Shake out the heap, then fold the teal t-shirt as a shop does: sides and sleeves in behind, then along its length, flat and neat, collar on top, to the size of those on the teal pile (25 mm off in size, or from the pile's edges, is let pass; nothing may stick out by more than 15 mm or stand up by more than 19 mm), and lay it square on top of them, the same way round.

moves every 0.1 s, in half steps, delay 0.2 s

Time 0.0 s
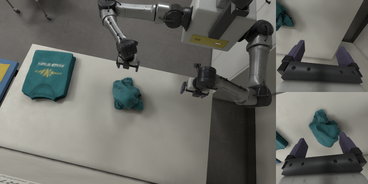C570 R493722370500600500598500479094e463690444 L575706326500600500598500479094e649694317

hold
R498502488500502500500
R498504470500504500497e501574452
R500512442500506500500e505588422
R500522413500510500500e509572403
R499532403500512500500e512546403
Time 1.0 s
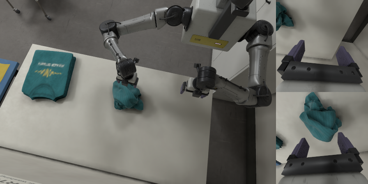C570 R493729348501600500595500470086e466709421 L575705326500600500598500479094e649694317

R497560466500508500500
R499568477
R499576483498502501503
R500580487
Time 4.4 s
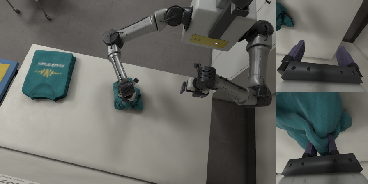C570 R492762334500600500593500462028e470720413 L575706326500600500598500479094e649694317

R500500500500500500490
R500500500500500500491
R500500500500500500494
R500500500500500500494
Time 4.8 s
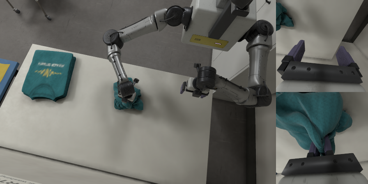C570 R492762334500600500593500462012e470720413 L575706326500600500598500479094e649694317

R500500500500500500495
R500502500500500500495
R500502500500500500495
hold
hold
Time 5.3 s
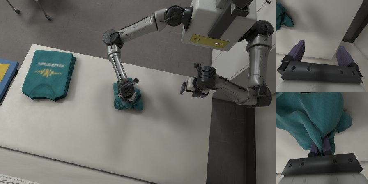C570 R492762334500600500593500462011e470720413 L575706326500600500598500479094e649694317

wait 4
R500482500
R502458499
R502428499
R502404499
R503392500
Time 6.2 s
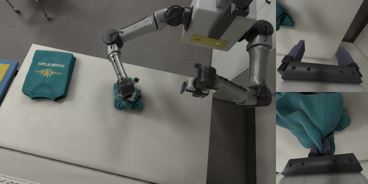C570 R492759334500600500593500462010e470718412 L575706326500600500598500479094e649694317

R503390500e491452484
R503392500e490436482
R503390500e490426485
R506392500e493426485
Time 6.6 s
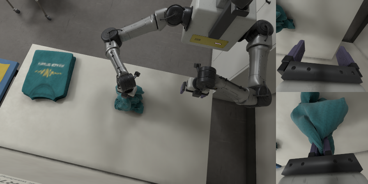C570 R493737334500600500593500462010e468711410 L575706326500600500598500479094e649694317

R506392500e497428484
R506394500e500426484 Le500500500
R504394499498500501500e502424487 Le500502500
R505392496490498503500e503424497
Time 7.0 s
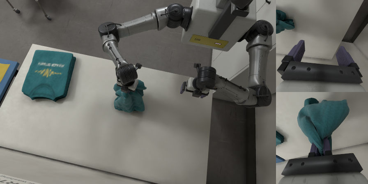C570 R493717334500600500593500462010e467695406 L575706326500600500598500479094e649694317

R506390495477496504500e502426512
R506392495468494506500e501440517
R506390495465492509500e502456514
R508390494465492509500e504464507
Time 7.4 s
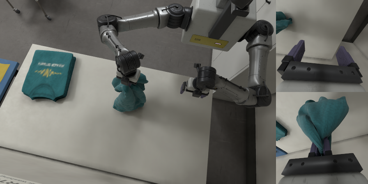C570 R495691333498600492593499464010e467679406 L575706326500600500598500479094e649694317

R509390492464492507500
R511390491464492507500
R511390491465490509500
R510390494465490509500
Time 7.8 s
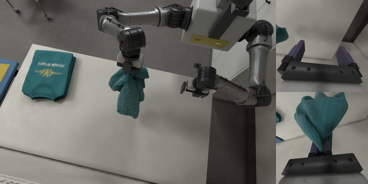C570 R496668332494594467595496470010e468671407 L575706326500600500598500479094e649694317

R512388492464492507500
R513388494464492507500e513462497
R515388493462492508500
R515388495462492508500
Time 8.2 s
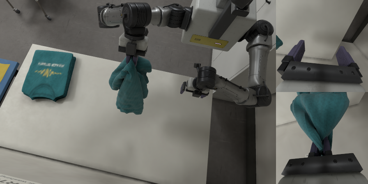C570 R498647331492584446597495477010e471664405 L575706326500600500598500479094e649694317

R516388494464492507500
R516388494464492507500
R518388493462492508500e521460490
R519388494464492510500e522460492
